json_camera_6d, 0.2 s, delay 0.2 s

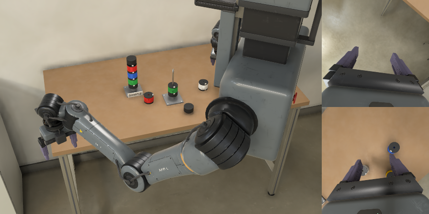R 311 -220 2102, 17 38 91, 94 22 -27, 79. L -352 147 1447, -3 70 71, 83 -38 41, 94. Base. Camera 2198, -1 -75 -66
{"right": {"position": [0.311, -0.220, 2.102], "rotation": [0.306, -0.896, 0.323, 0.937, 0.225, -0.266], "gripper": 0.079}, "left": {"position": [-0.352, 0.147, 1.447], "rotation": [-0.557, -0.604, 0.570, 0.830, -0.375, 0.412], "gripper": 0.094}, "base": [0.000, 0.000, 0.000]}

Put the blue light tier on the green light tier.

{"right": {"position": [0.388, -0.196, 2.106], "rotation": [0.296, -0.896, 0.330, 0.942, 0.216, -0.256], "gripper": 0.079}, "left": {"position": [-0.352, 0.147, 1.447], "rotation": [-0.557, -0.604, 0.571, 0.830, -0.375, 0.413], "gripper": 0.094}, "base": [0.000, 0.000, 0.000]}
